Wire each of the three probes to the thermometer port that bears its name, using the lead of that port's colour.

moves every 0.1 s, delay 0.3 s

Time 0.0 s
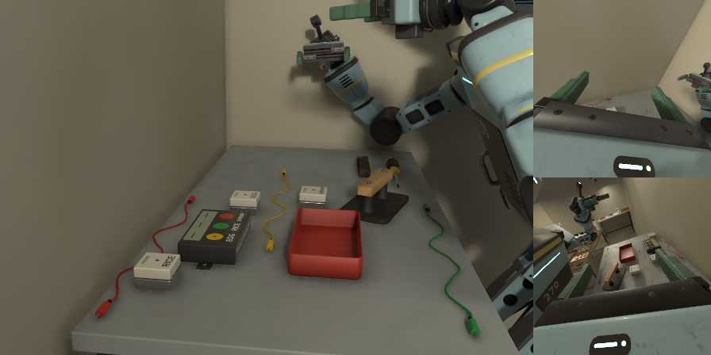C517 R537525597485510402402509516110e595578641 L534500480421509561561502579110e591553398

hold
R494496493501498500500
R485490482503494500500
R477485472505491500500
R473483467506490500500
R474482468506490501500
R478484472505491501500
R486490481504494500500
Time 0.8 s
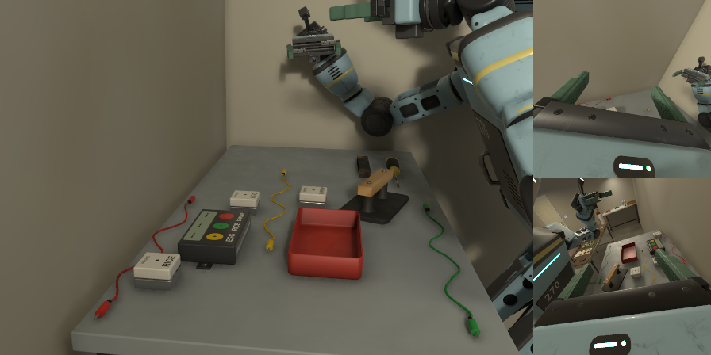C517 R529520588495515401401509507110e587571638 L534500480421509561561502579110e591553398

R494496492
hold
hold
hold
hold
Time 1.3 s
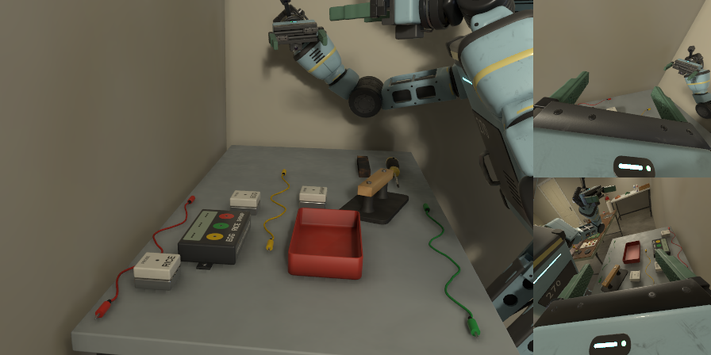C517 R521515578506522403400509496110e575555629 L534500480421509561561502579110e591553398

hold
B500503500
B500507501
B500511502
B501515503
B501519504
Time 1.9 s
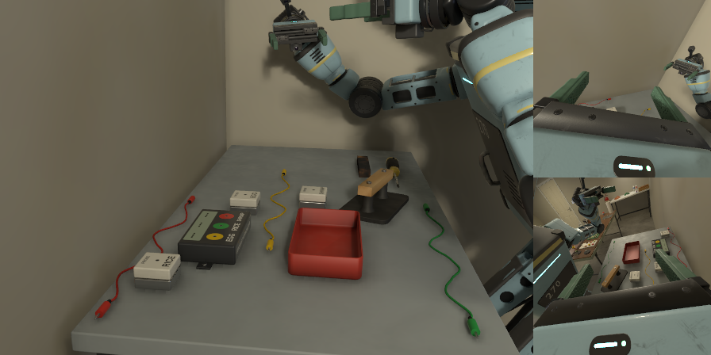C517 R521515578506522403400508496110e575555629 L534499479421509561561503579110e591553398

B501523504
B500527505
B500530506
B501532506
B501533506
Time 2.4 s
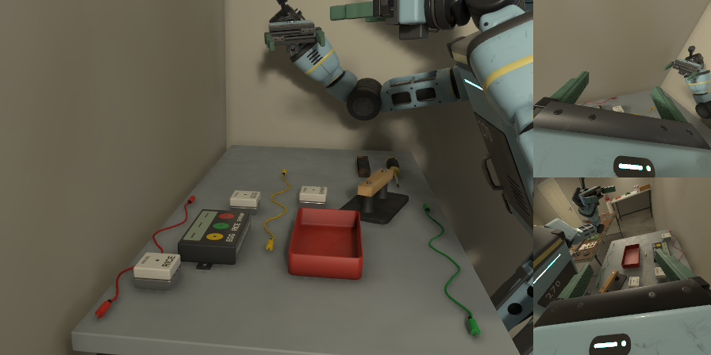C517 R518515566507522403400508495110e572555619 L533499468420509560560503580110e591553388

B501535506
B501536507
B501537507
B501537507
B501537506
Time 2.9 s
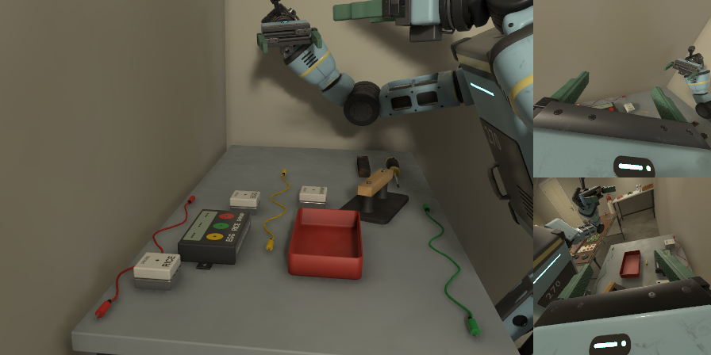C517 R514515544509522403401508492110e566555600 L531499447419509558558502581110e591553369

B501536506
B501534506
B500532506
B500529506
B501526505
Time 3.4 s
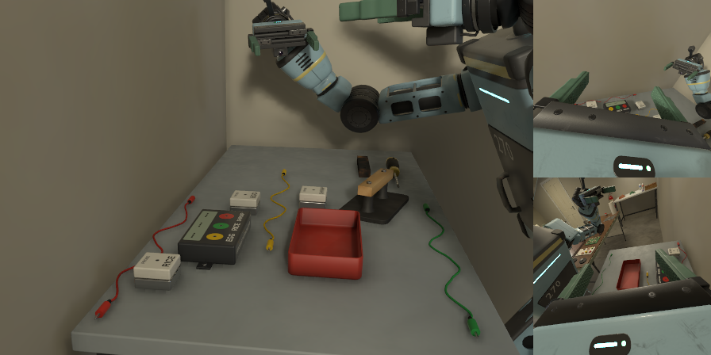C517 R509515520512522403401508490110e561555578 L529500423418509556556502583110e591553348

B501523504
B501520504
B500516503
B500512502
B500507501
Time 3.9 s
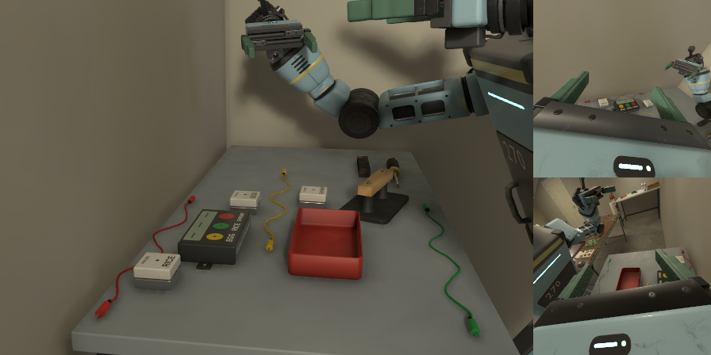C517 R507515503514522403401509488110e557555560 L528500406416509554555502584110e592553331

hold
hold
hold
hold
hold
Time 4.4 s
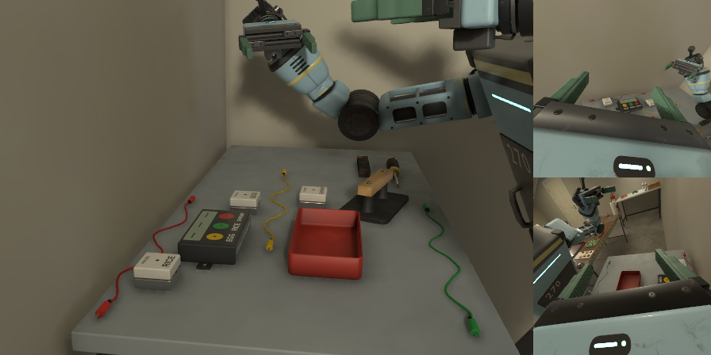C517 R506515498514522404401508487110e555555554 L528500401416509554554502584110e592553325

hold
hold
R501503520507500501460e504487521
R503507540515500501460e509472540
R503510546521501501460e512464541
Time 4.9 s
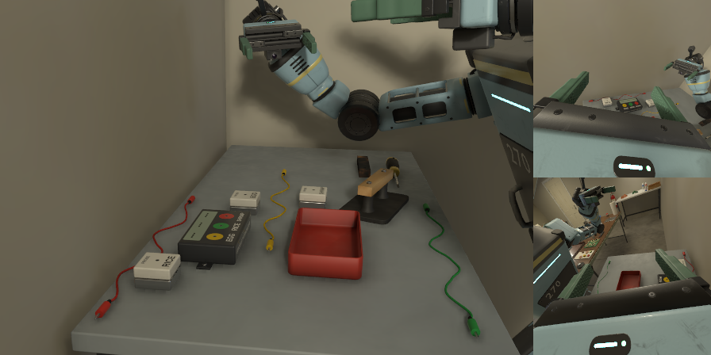C517 R506515498514522404401508487110e555555554 L528500402416509554554502584110e592553325

R503513542524501502460e511462533
R502515539526500502460e511463526
R502518539526501501460e511466522
R502520541526501502500e512470519
R503521543527501502500e513473517
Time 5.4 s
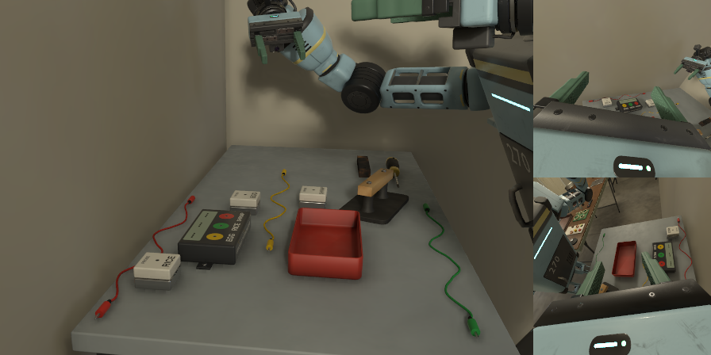C517 R508520518513553416401510492059e560541570 L528499402416509554554502584110e592553325

R503524542527501502500e514474517
R502526541526500502500e516478516
R502527541526500502500e517480515
R503529540526501502500e515481514
R502531539526501501500e515484512
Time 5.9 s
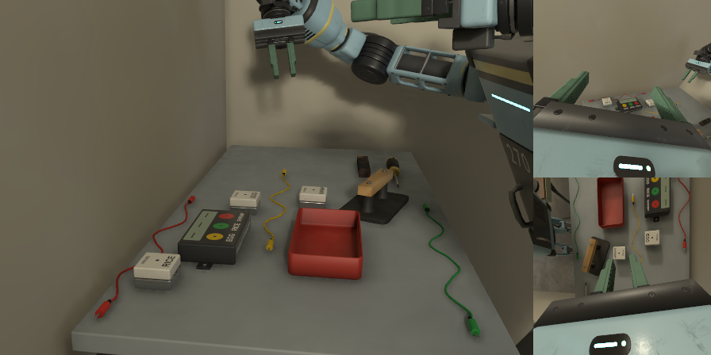C517 R510532541510587452401511499026e568525581 L528500402416509554554502584110e592553325

R502531538527501501500e513483508 Le500500500
R502532536527501502500e513484507
R502534535526501502500e509490505
R502533533526501502500
R502535530526501502500
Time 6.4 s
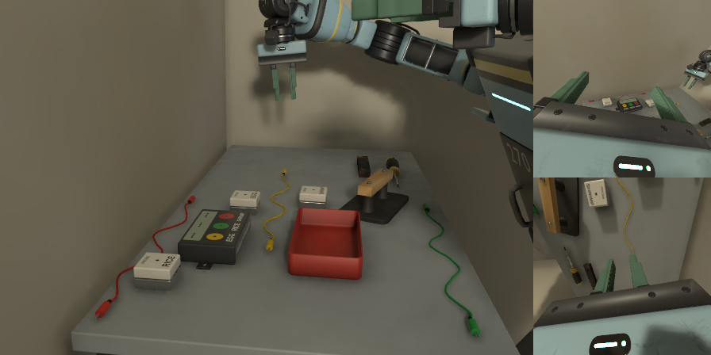C517 R512549562508600500401508506026e576515587 L528500402416509554554502584110e592553325

R501537527526500502500
R501538525525500501500
R501542521519501501500
R501545518512501501500
R501539512506500501500
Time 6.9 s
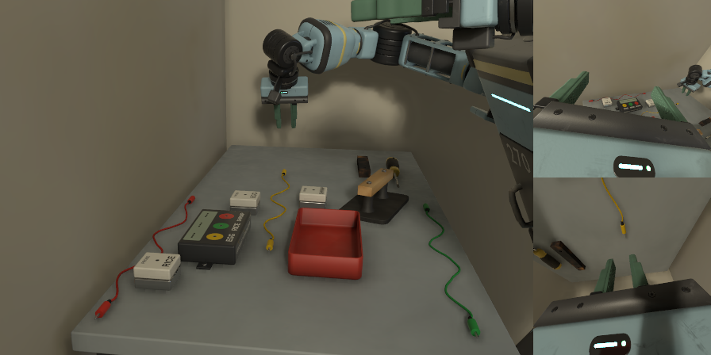C517 R513569579507588548400502509026e578515589 L528500402416509554554502584110e592553325

R501528506e497509499
R501515502
R500504500500500500500
R500501499
hold
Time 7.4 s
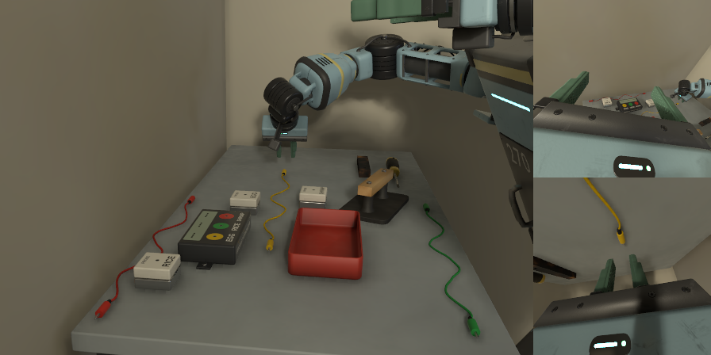C517 R514588587506579561401500511026e575524588 L528499402416509554554502584110e592553325

R499502500
R497513499
R495525498500499500500
R496526499
R499520500
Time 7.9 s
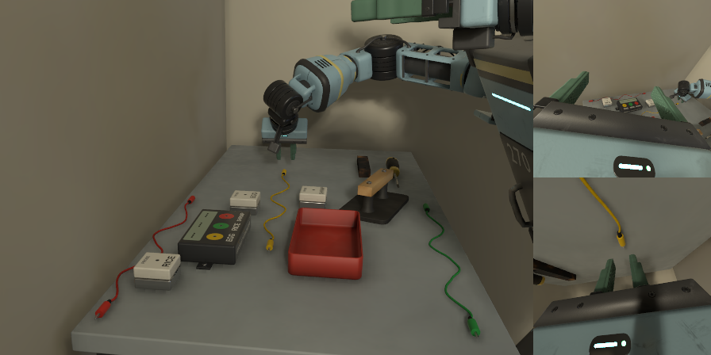C517 R513590586506579561401500511026e575524588 L528499402416509554554502584110e592553325

R500511500
hold
R500501500
hold
R500501500500500500474
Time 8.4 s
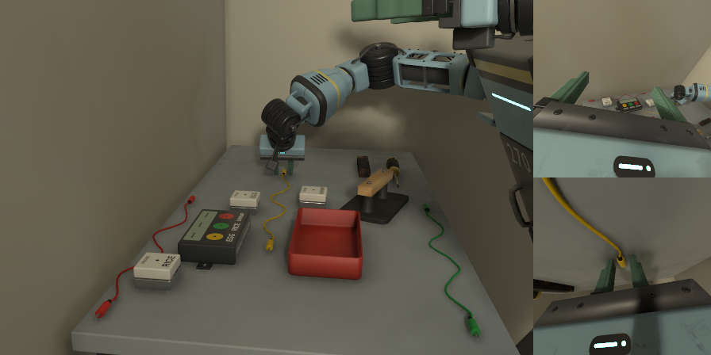C517 R512600586506579561400500510026e572529586 L528499402416509554554502584110e592553325

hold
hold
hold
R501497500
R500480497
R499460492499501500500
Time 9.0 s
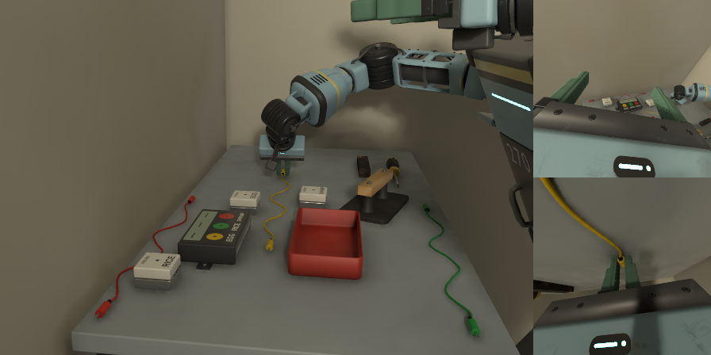C517 R512600586505579562400499510011e572529586 L528500401416509554554502584110e592553325

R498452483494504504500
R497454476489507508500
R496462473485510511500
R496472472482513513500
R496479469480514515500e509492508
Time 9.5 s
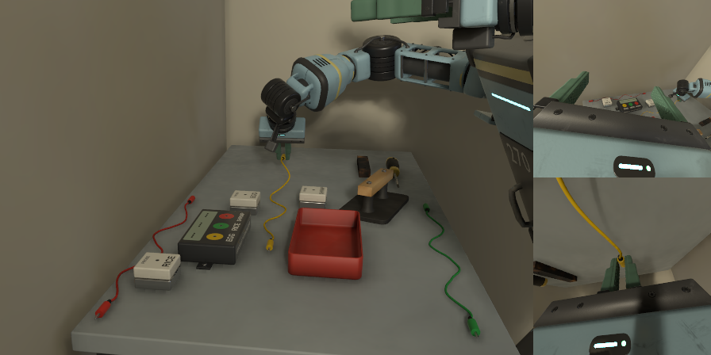C517 R512586582505581558401497512012e574523587 L528499402416509554554502584110e592553325

R496482467480514515500
R495485465480514515500
R494489464480513516500
R494493463480513516500
R494495463479514515500
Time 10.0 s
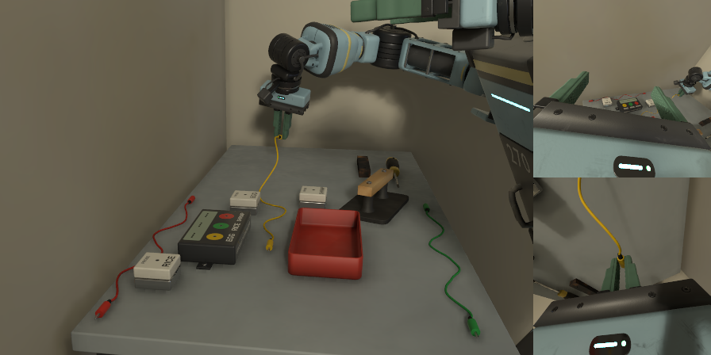C517 R509570565492595529410481539011e579518590 L528500402416509554554502584110e592553325

R494498463479514515500
R494501463480514515500e509506508
R494503464480513516500e508509507
R494506467480514516500e507515507
R494509469480514515500e505518506
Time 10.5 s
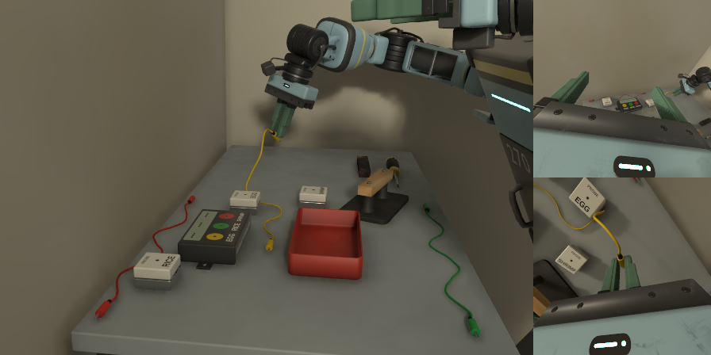C517 R505566545466594497431477569011e584521595 L528500402416509554554502584110e592553325

R494512472480514515500e503518503
R495517474481513515500
R496521476483511513500
R497524483490507508500
R498521491
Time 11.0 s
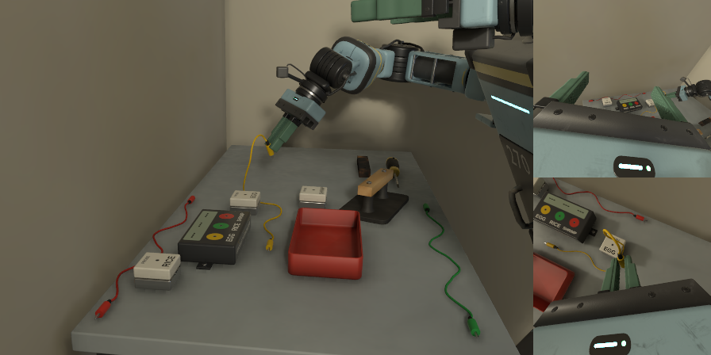C517 R502570527437574478457490590011e587529597 L528499402416509554554502584110e592553325

R499513497499501501500
R500505500
hold
hold
R493501499499500504500
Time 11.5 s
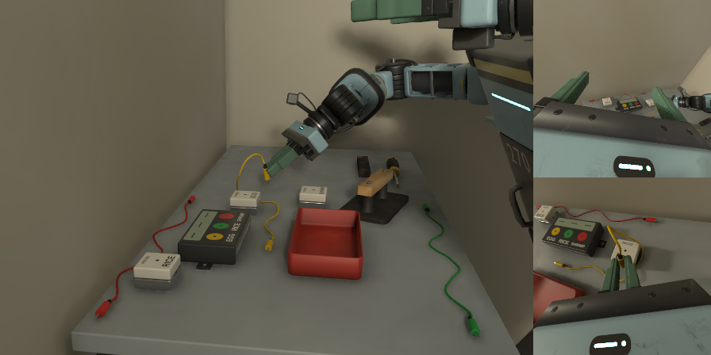C517 R500580519425561475468500595011e585539596 L528500402416509554554502584110e592553325

R487502497497500509500
R485502496496500510500
R485502496497500510500
R482505496498500506500e493509494
R481508496e489504491
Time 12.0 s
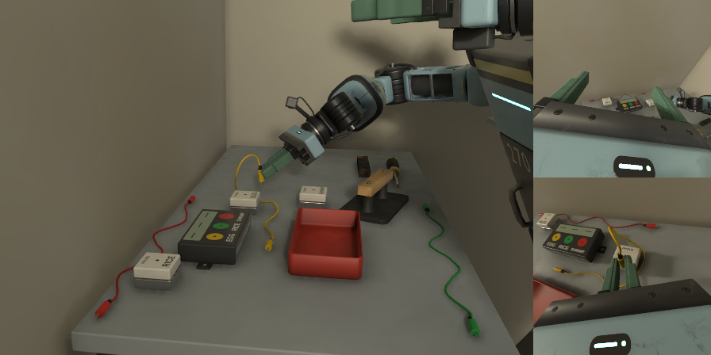C517 R497581518421554473468500595011e585542596 L528500402416509554554502584110e592553325

R488507497500500501500
R496506499
R500508500
R501508500
hold
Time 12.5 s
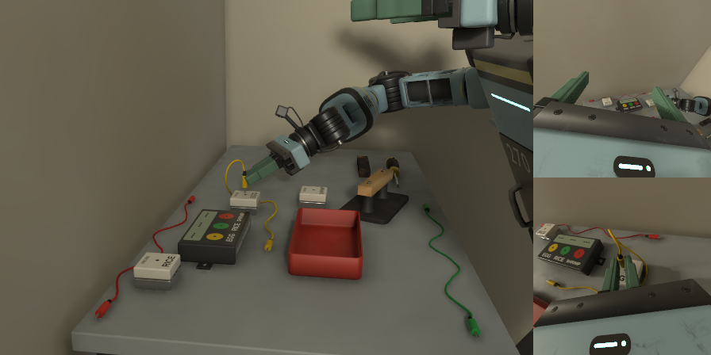C517 R489584517417547472468500595011e582547593 L528500401416509554554502584110e592553325

hold
hold
R500509500
R500515500
R500517500
R501519501
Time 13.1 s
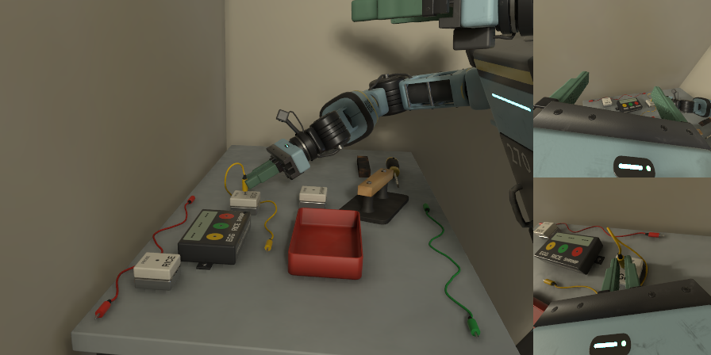C517 R489586517416547472468499595011e582548592 L528500402416509554554502584110e592553325

R502520501
hold
hold
R500506500
R500500500e496490500
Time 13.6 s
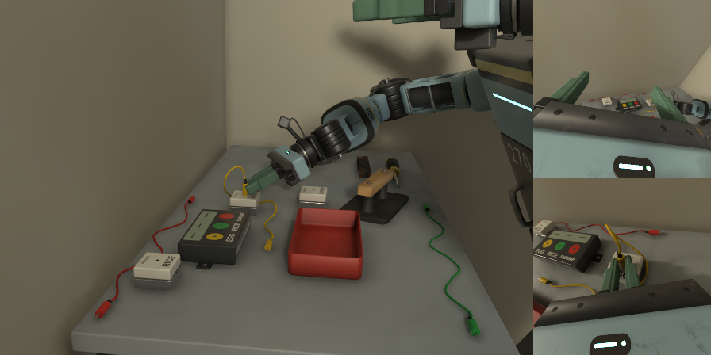C517 R489589517415544471468499595011e583552592 L529500401416509554554502584110e592553325

R500499500
hold
hold
hold
R500499500500500500515
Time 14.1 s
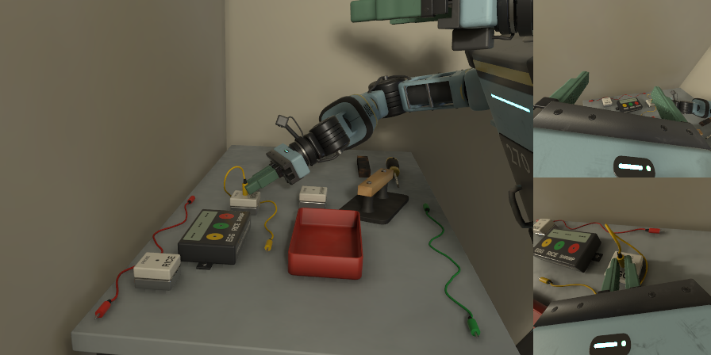C517 R489589517417547472468500595011e582549592 L528500402416509554554502584110e592553325

hold
R500499500
hold
hold
hold
R516488505
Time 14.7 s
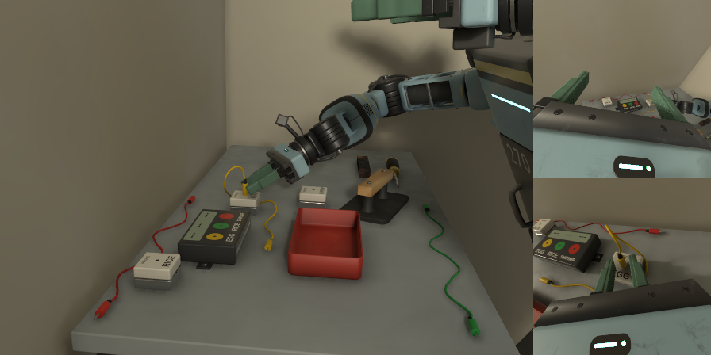C517 R489588517417547472468500595026e582549592 L528499402416509554554502584110e592553325

R531476508499501499500
R533469504495505494500
R527469495491510488500e500480503
R517477489487516482500e486482493
R509485486484519478500e477487484
R506489484483520477500e475490481
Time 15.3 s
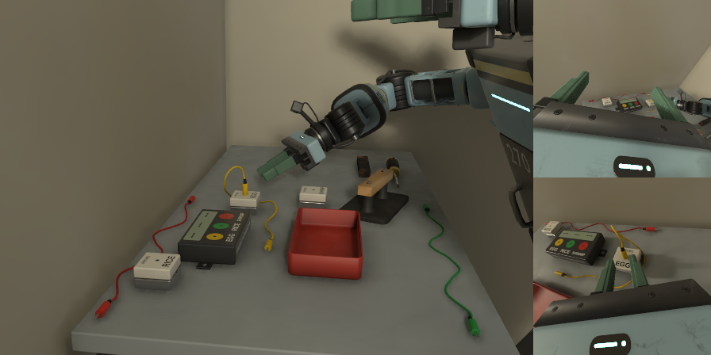C517 R499579518417549473471504596026e587545597 L528499402416509554554503584110e592553325

R505489482483520477500e474490478
R504491479483520477500e474492476
R502493476483520478500e476495476
R501495475483521478500e477497474
R500497474483520477500e479499474
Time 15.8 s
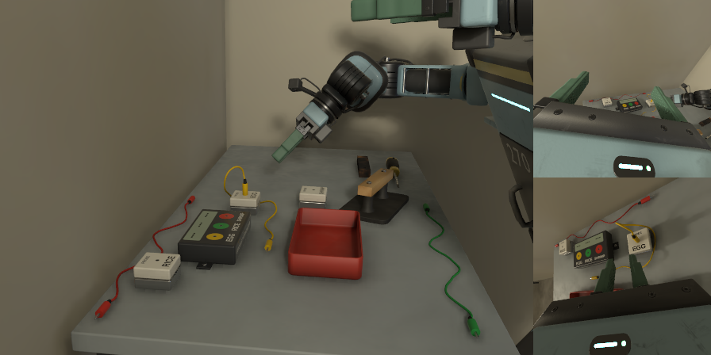C517 R505570511433572480512537592026e576538590 L528499402416509554554502584110e592553325

R499499472483520477500
R499500471483520478500
R499503470483520478500
R498506470483520478500
R497508471484520478500
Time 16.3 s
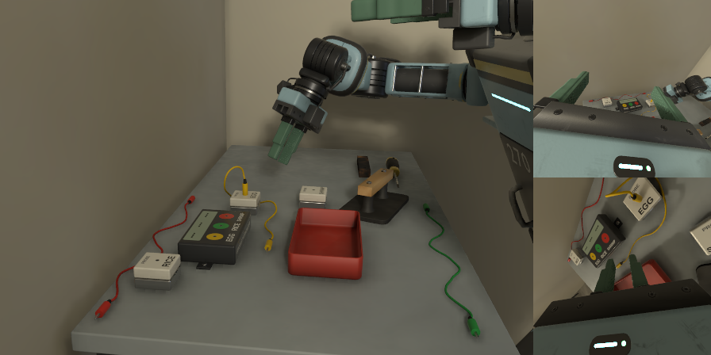C517 R505568497459588474563547562026e564537576 L528499402416509554554502584110e592553325

R497511472483520478500
R497514472483520478500
R497519474484520479500
R497526476487516483500
R497533479490511488500
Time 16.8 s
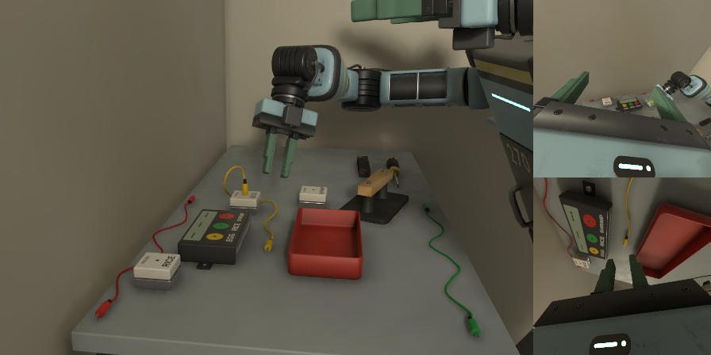C517 R503571480484588455595527518026e557543564 L528500402416509554554502584110e592553325

R499532486495506494500
R500525494
R500514498
hold
hold
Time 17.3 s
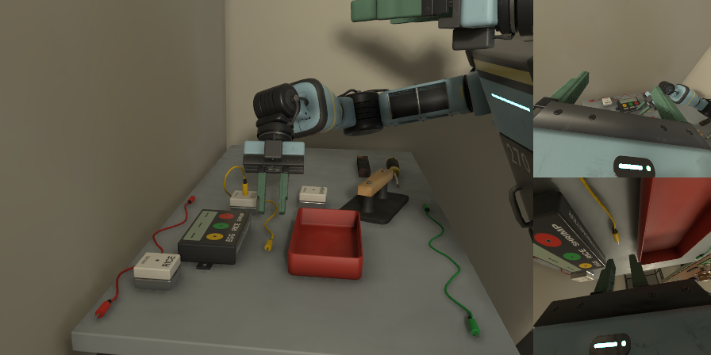C517 R501586469494579439599500489026e557556557 L528500402416509554554502584110e592553325

hold
R497512500500502500500
R495524499499504500500
R497526499
R499519500500501500500
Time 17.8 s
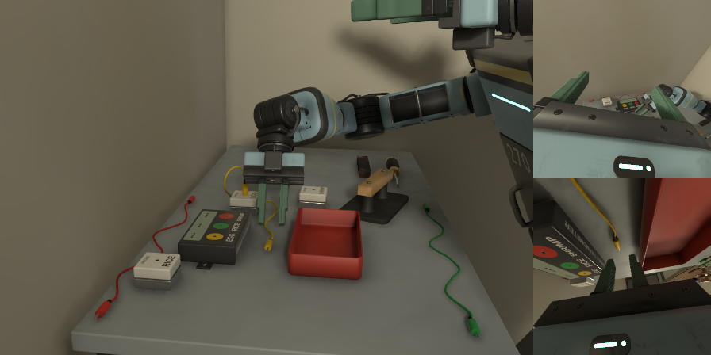C517 R501590468493579439599500489026e557558557 L528499402416509554554502584110e592553325

R500510500
hold
hold
hold
R500502500500500500474
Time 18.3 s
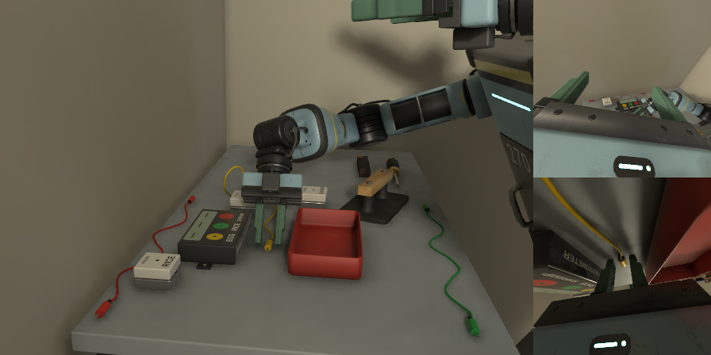C517 R500599468491579439599500485026e559562556 L528499402416509554554502584110e592553325

hold
hold
R502502499
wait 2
R500491499
R498470498
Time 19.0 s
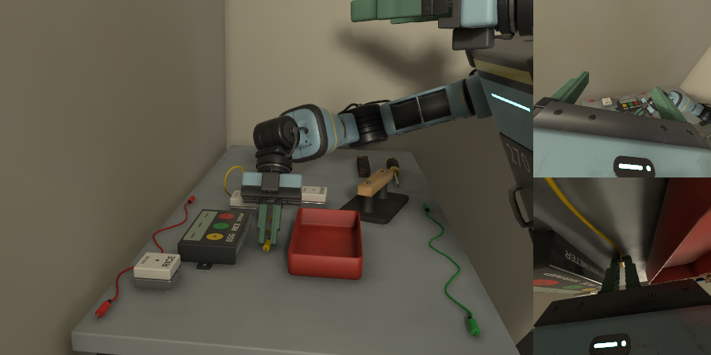C517 R499599468490578439599501485011e559562556 L528500402416509554554502584110e592553325

R495455495503496503500
R492458493508490508500
R492470492513485513500
R493482494517481517500
R495490495519479520500
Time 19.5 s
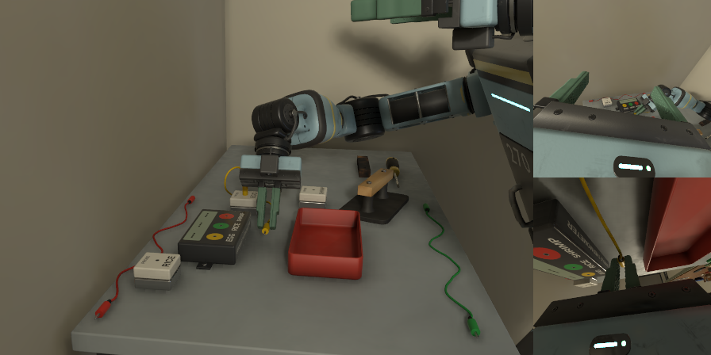C517 R499588467491579440599502488011e556557555 L528499402416509554554502584110e592553325

R495493496519478520500
R495495496519477520500
R495496496519478520500
R495496496518478520500
R495497496518478520500e498482492
